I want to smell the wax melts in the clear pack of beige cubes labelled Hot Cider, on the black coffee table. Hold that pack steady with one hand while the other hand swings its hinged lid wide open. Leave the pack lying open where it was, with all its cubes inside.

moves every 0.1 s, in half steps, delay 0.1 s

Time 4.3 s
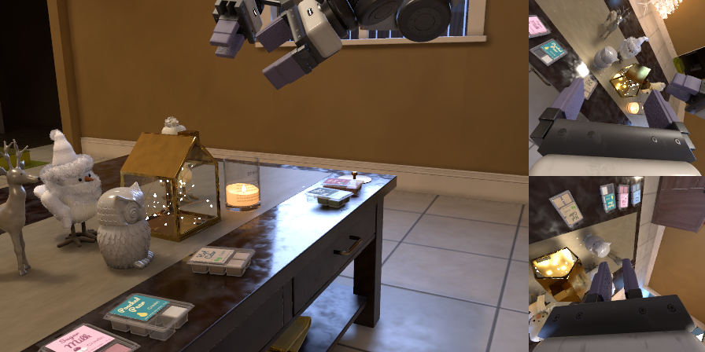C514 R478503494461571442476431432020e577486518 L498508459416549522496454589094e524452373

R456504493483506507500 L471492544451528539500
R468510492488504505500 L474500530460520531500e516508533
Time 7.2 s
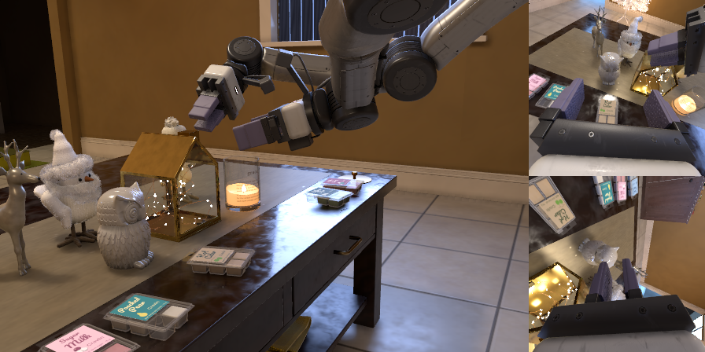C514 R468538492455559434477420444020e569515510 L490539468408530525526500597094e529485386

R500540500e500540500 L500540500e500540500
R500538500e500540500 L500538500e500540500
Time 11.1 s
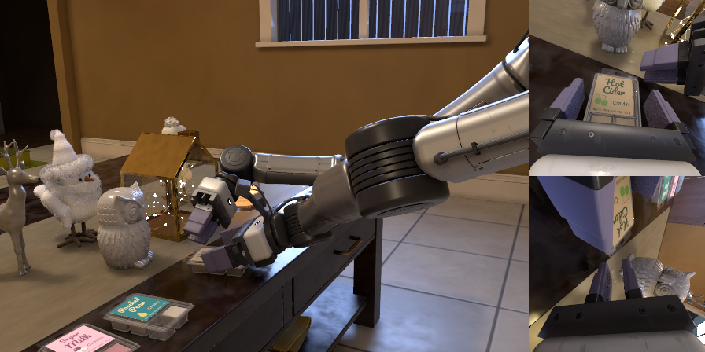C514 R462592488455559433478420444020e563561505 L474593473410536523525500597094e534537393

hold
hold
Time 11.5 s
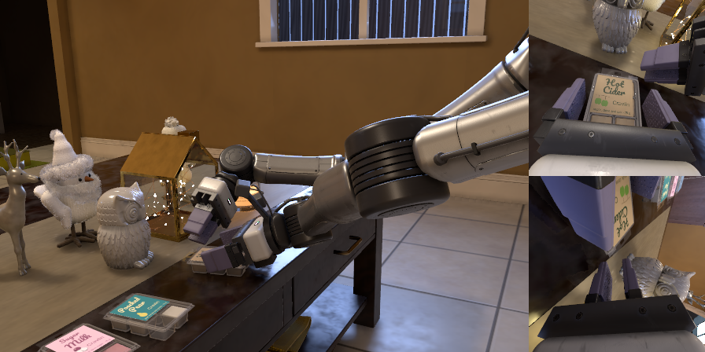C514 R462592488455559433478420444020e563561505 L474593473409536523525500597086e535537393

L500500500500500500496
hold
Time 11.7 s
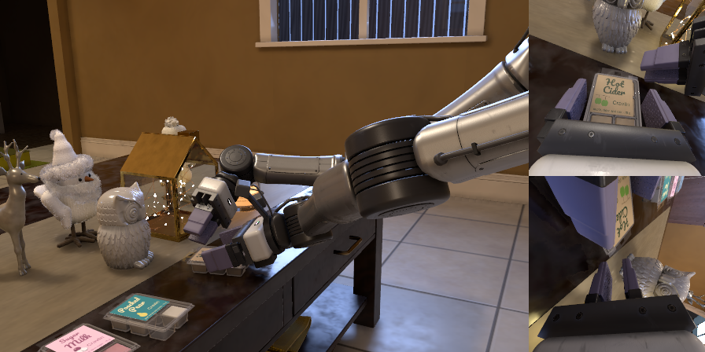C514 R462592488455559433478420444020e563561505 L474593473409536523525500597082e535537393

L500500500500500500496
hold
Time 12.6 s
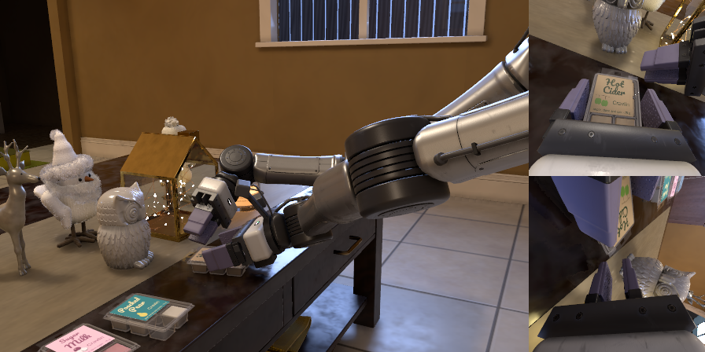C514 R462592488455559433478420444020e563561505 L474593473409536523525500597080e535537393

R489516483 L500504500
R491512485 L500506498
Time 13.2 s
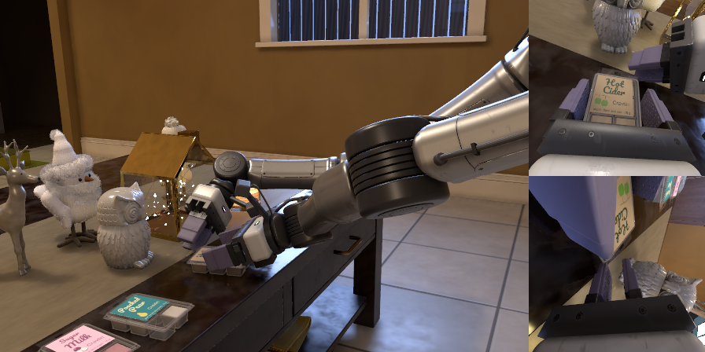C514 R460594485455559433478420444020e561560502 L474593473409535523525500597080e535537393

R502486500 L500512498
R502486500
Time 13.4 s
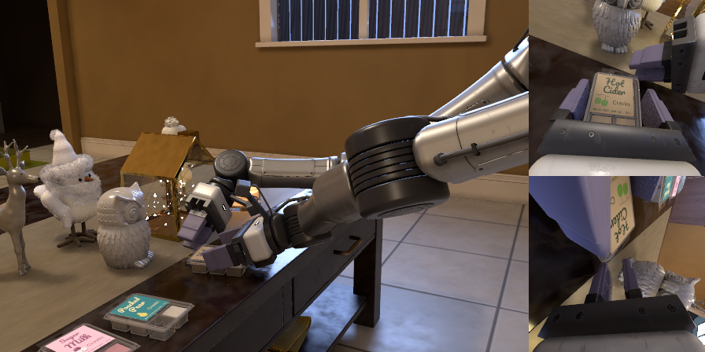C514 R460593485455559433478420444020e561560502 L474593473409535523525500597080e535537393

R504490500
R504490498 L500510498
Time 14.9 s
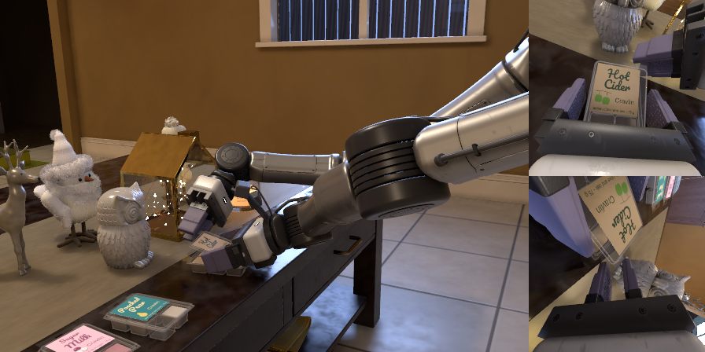C514 R460590484455559433478420444020e562560503 L474594473410536523525500597090e535537393

L543494489501500508500
L549498485503500510500
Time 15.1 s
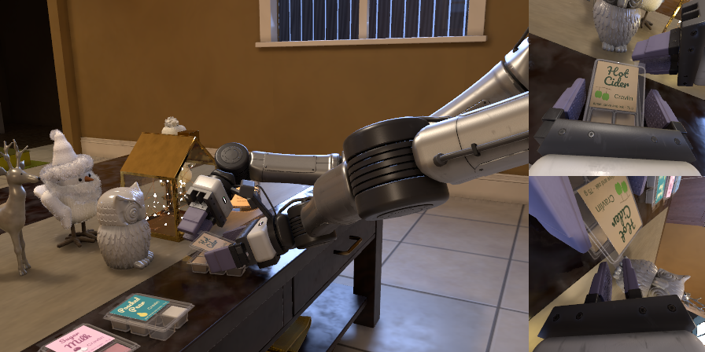C514 R460590485455559433478420444020e562560503 L476593472409534524525500597090e534537392

L547502489503500512500
R502500500 L537502491503500512500e503520488
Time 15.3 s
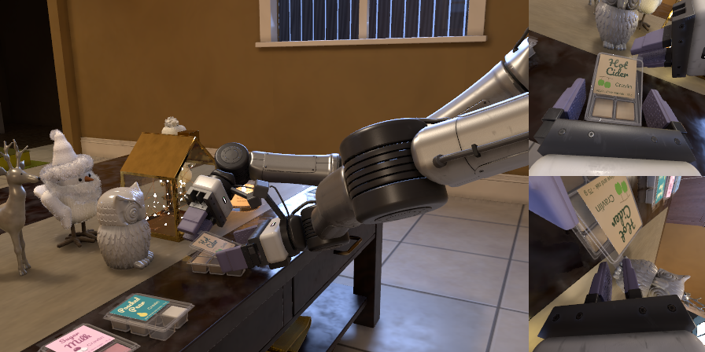C514 R460590485455559433478420444020e562560503 L482592471408531524525500597090e533537389

L522500498503500510500e505518490
L508500499e504512496
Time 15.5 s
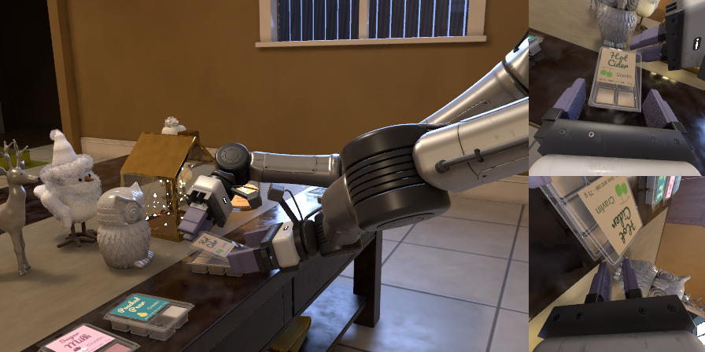C514 R460590484455559433478420444020e562560503 L486593470407526525525500597090e533539388

hold
hold
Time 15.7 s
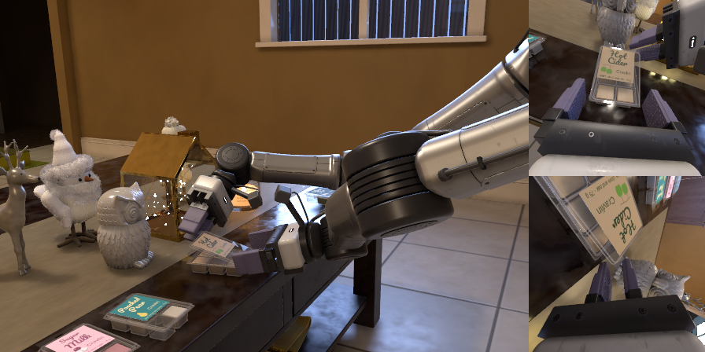C514 R461590485455559433478420444020e562561503 L487593470406524525525499597090e533541387

L498500500500500500497
hold
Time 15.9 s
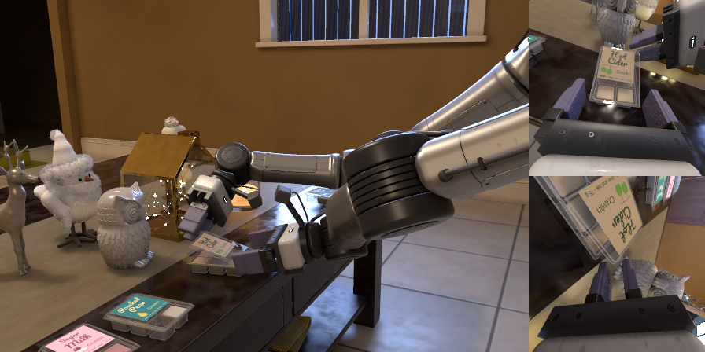C514 R460590485455559433478420444020e562560503 L487593470406524525525499597090e533541387

hold
hold
hold
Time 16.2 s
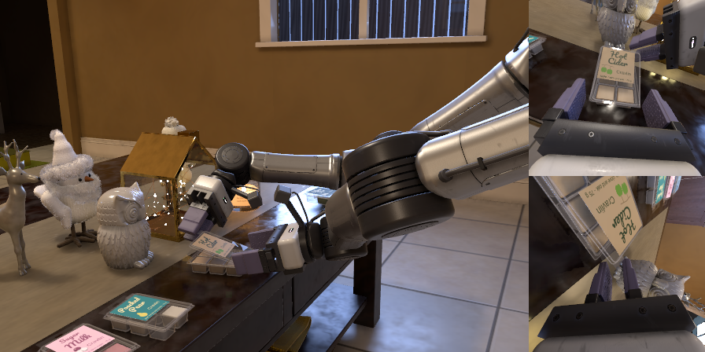C514 R460590485455559433478420444020e562560503 L487593470406524525525499597090e533541387

hold
L500500500500500500497
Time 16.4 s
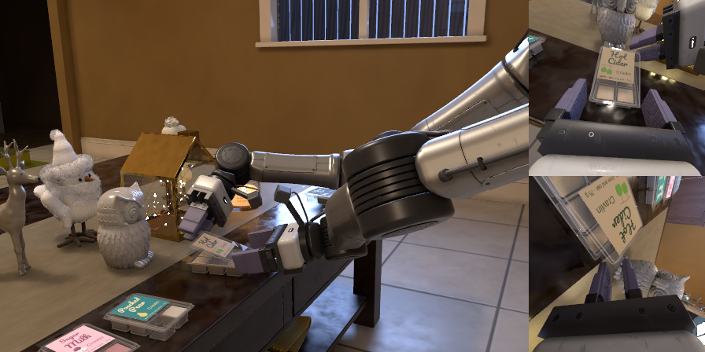C514 R460590485455559433478420444020e562560503 L487593470406524525525499597087e533541387

hold
L502500500500500500497
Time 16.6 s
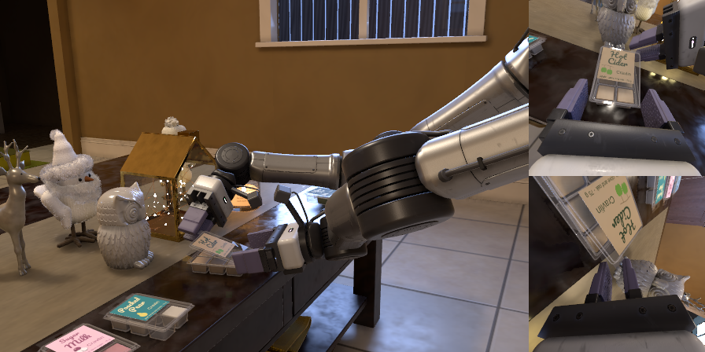C514 R460590484455559433478420444020e562560503 L487593470406524525525499597084e533541387

hold
L500500500500500500497
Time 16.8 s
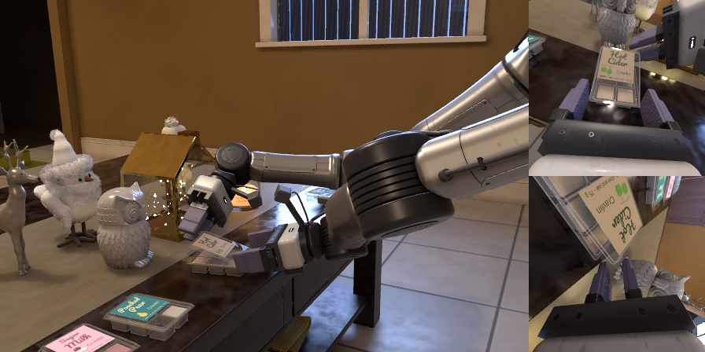C514 R460590485455559433478420444020e562560503 L487593470406524525525499597081e533541387

hold
hold
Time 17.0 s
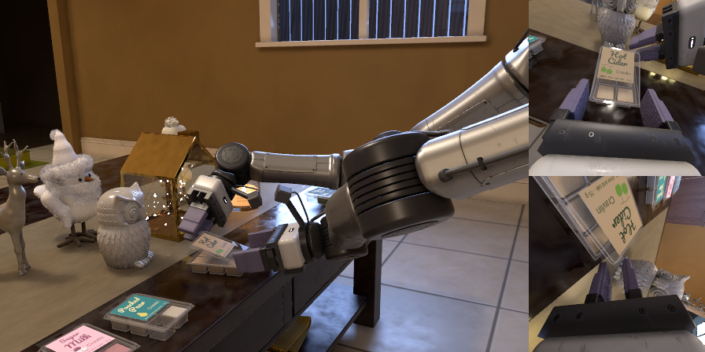C514 R460590485455559433478420444020e562560503 L487593470406524525525499597080e533541387

hold
R502492498498500500504
R504478494496500502500
R511466491494500504510
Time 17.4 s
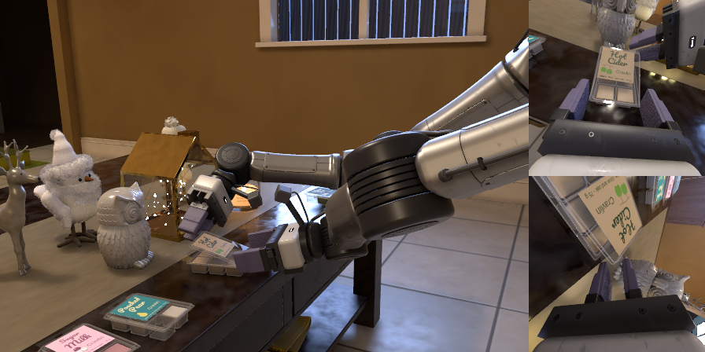C514 R461589484455559433478420445020e562561503 L487593470406524525525499597080e533541387

R519456489488498505500
R529450488483498509500
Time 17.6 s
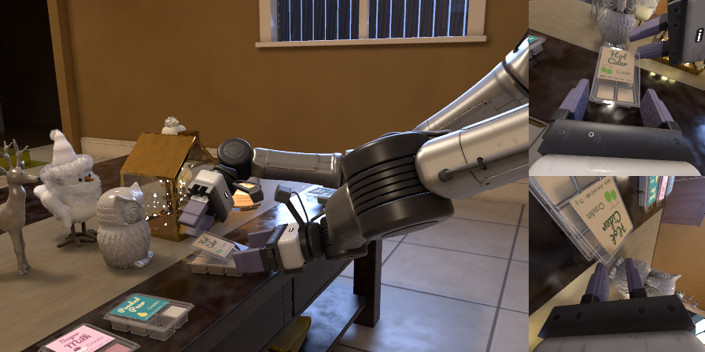C514 R461586483454557431479418446030e564562504 L487593470406524525525499597080e533541387

R539452487483498511500
R549458483483498509500
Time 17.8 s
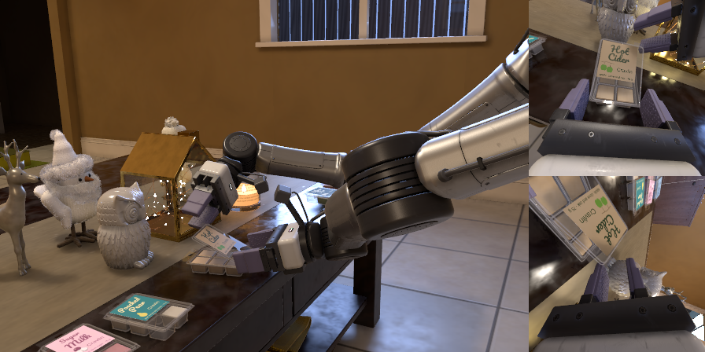C514 R464580483453551428482415451030e567564505 L487593470406524524525499597080e533541387

R560466480483496507500
R566474479486498505500
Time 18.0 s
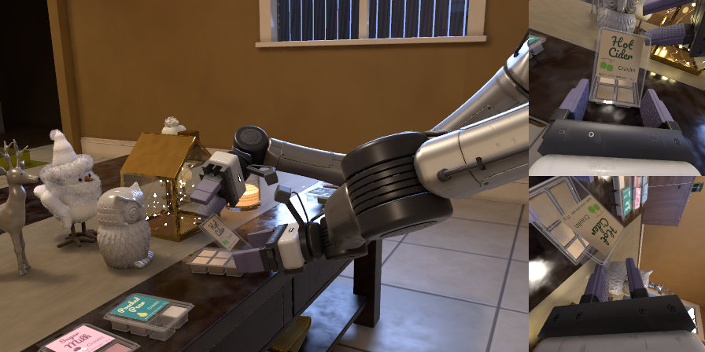C514 R469574481451545425486411456030e571567507 L487593470406524524525499597080e533541387

R567476483492498505500
R565486482
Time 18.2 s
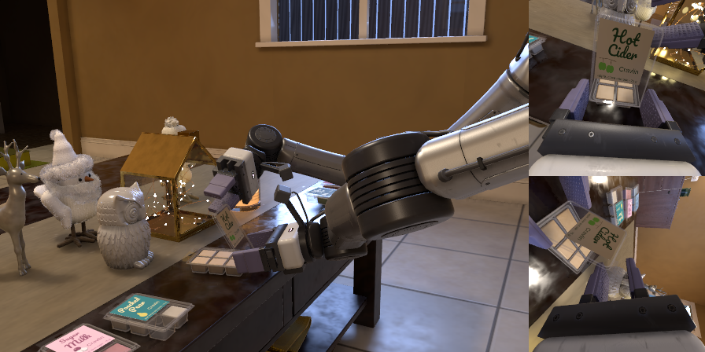C514 R476572479451540422488409461030e577571507 L487593470406524525525499597080e533541387

R561498484498500500500
R557506486498500500500
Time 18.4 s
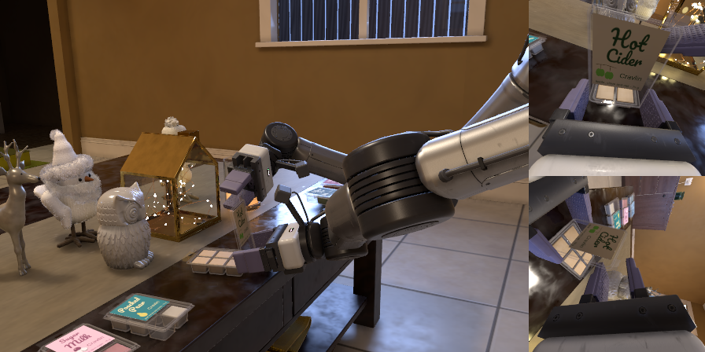C514 R483570477451538422489408462030e584575508 L487593470406524525525499597080e533541387

R551512488
R541514489
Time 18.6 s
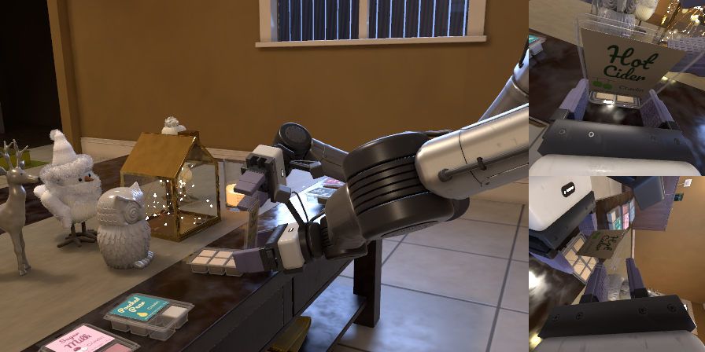C514 R489570476451538422489408462030e590577509 L487593470406524525525499597080e533541387

R531514492
R523512494
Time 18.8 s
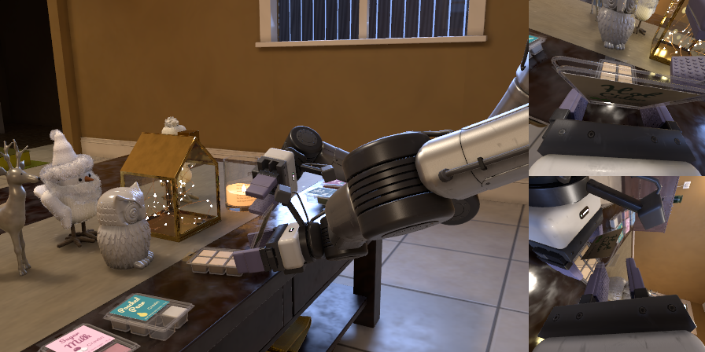C514 R494572474451538422489408462030e594579509 L487593470406524525525499597080e533541387

R514508497
R506504498
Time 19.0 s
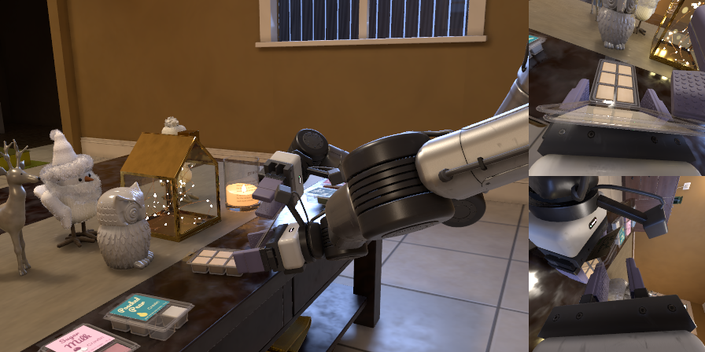C514 R497573474451538422489408462030e597580509 L487593470406524525525499597080e533541387

R502502498
hold
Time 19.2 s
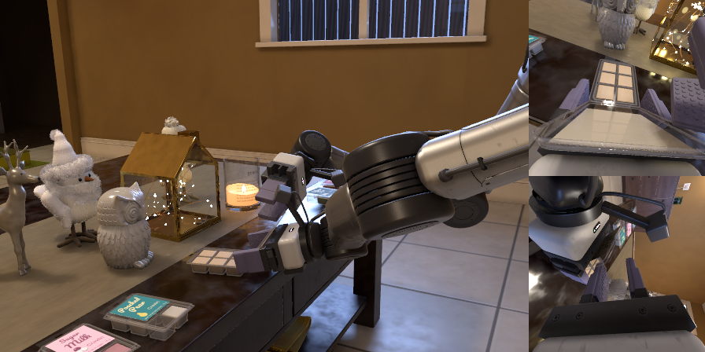C514 R497574474451538421489408462030e598581509 L487593470406524525525499597080e533541387

R500500500
hold
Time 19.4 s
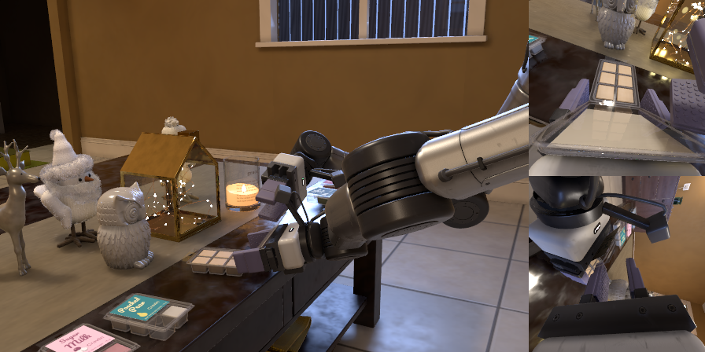C514 R498574473451538421489408462030e598581509 L487593470406524525525499597080e533541387

L500500500500500500515
hold
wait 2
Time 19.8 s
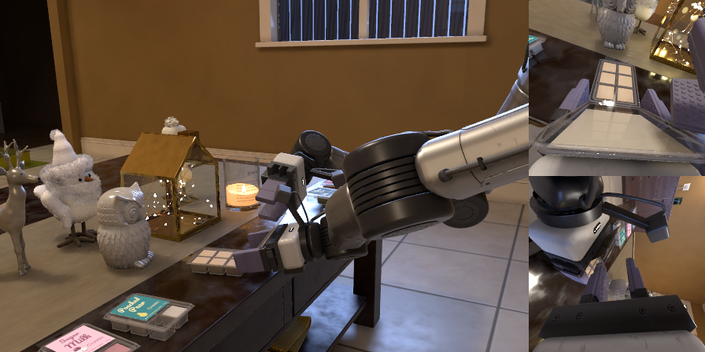C514 R497574474451538421489408462030e598581509 L487593470406524525525499597080e533541387

hold
hold
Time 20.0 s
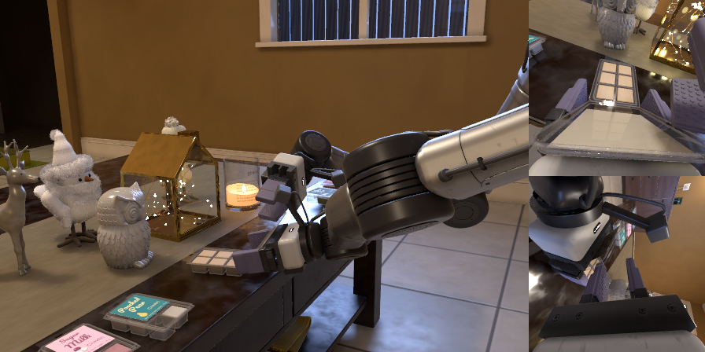C514 R497574474451538421489408462030e598581509 L487593470406524525525499597090e533541387

R502502500 L510500497
R504502498 L531500492
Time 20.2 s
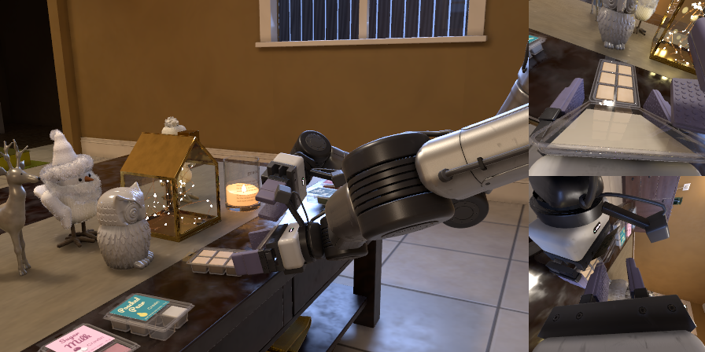C514 R497574474451538421489408462030e598581509 L487593470406524525525499597094e533541387

R508506497 L555500486498500498500
R516512495 L575498481
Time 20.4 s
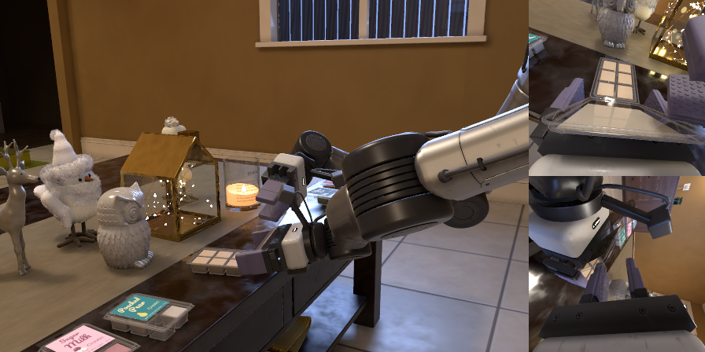C514 R498574474451538421489408462030e598581509 L490592469406524525525499597094e533541386

R523520494 L586496478498500496500
R524524494 L592496476499500492500
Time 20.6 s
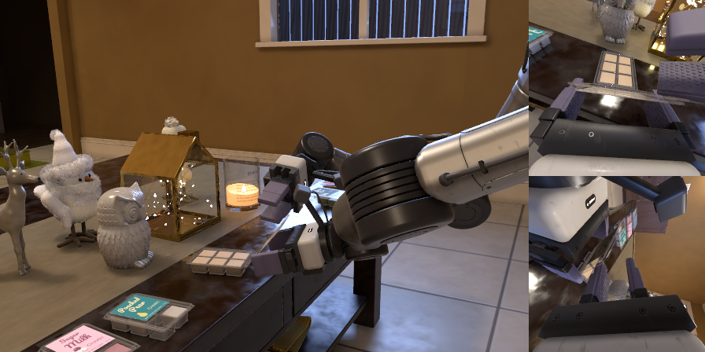C514 R499575473451538421489408462030e600581509 L497592467406525525525500597094e532542384

R523526494 L590492476497498490500e497502488
R518522495 L584486478497498488500
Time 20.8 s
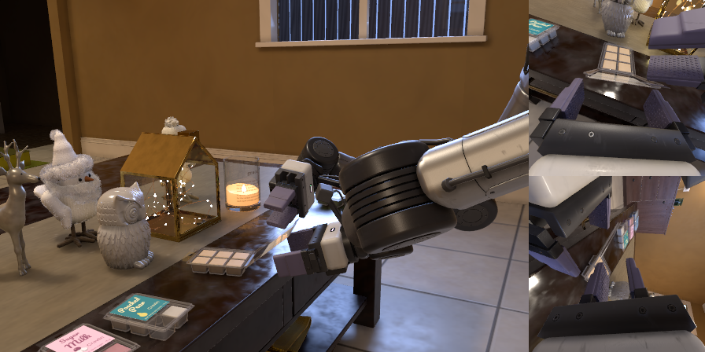C514 R502578472451538421489408462030e603583509 L507592464407528525526500597094e532543382

R510506503 L569480483497500488500
R501478512 L557476486497500488500
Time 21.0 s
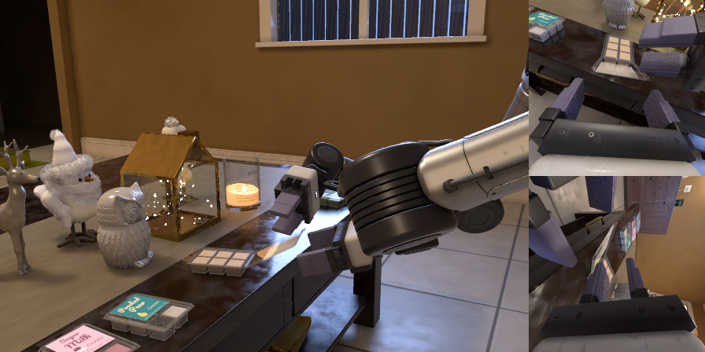C514 R504580472451538421489408462030e606583508 L517590462408532524525500597094e532542381

R498456526500500500540 L545474489497500490500
R501440542500500500540 L535476492499500492500
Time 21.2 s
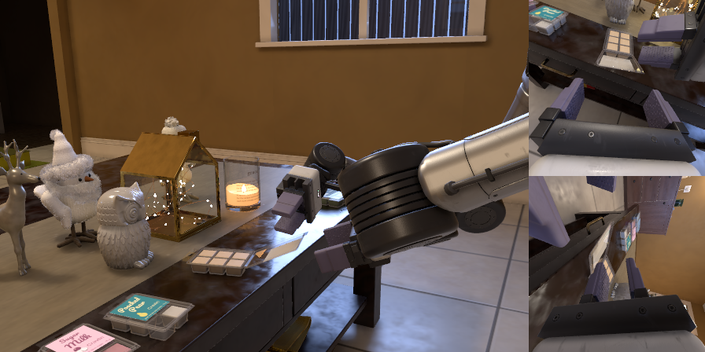C514 R505579473451538421489408462030e606583509 L523588460410537524525500597094e531542380

R510438553500500500540 L526482496498500494500
R518446559500500500540 L516488499
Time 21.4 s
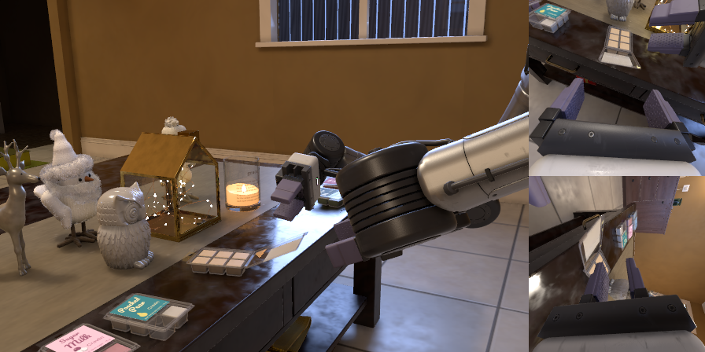C514 R505572477451538421489408462030e605581513 L527585459411540523525500597094e531542380

R520460552500500500540 L510494499
R517472537500500500540 L504498498
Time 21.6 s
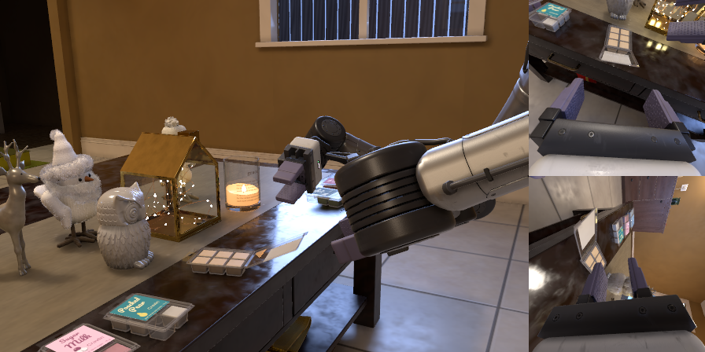C514 R506566483451538422489408462040e605578517 L529584459412541523525500597094e531542380

R511486521500500500540
R503496508500500500536
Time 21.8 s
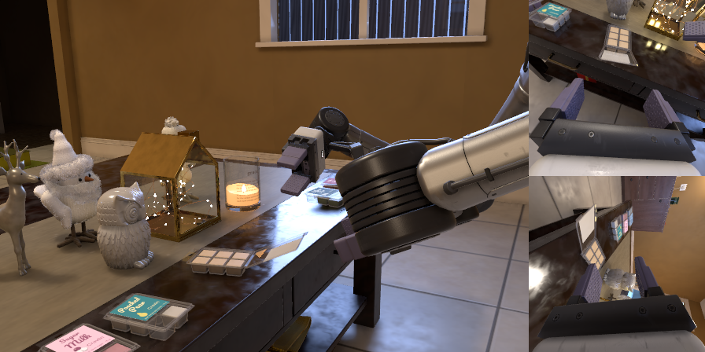C514 R508563488451538422489408462058e606577520 L530583459412541523525500597094e531542380

R500500500
hold
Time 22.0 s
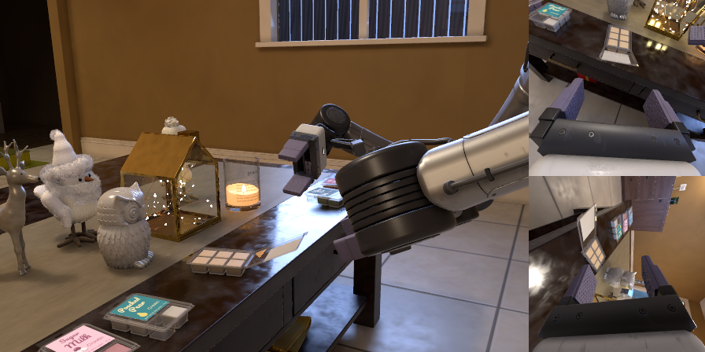C514 R509562489451538422489408462076e607576521 L529584459412541523525500597094e531542380

hold
hold
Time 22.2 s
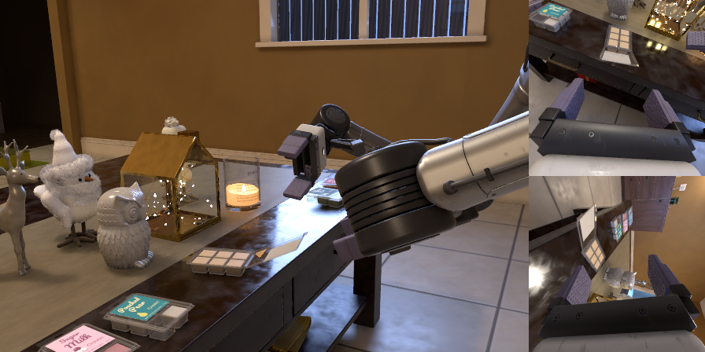C514 R509562489451538422489408462094e607576521 L529584459412541523525500597094e531542380

hold
hold
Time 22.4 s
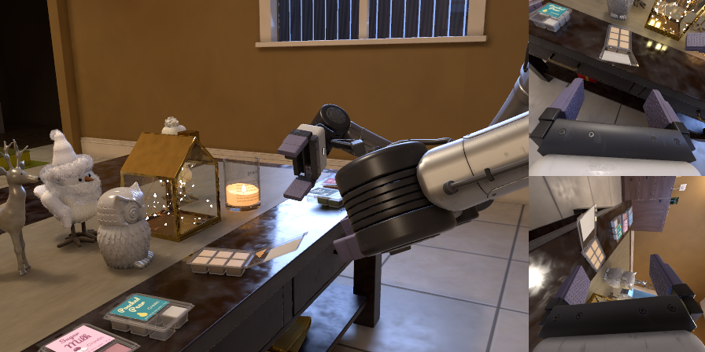C514 R509562489451538422489408462094e607576521 L529584459412541523525500597094e531542380

hold
hold
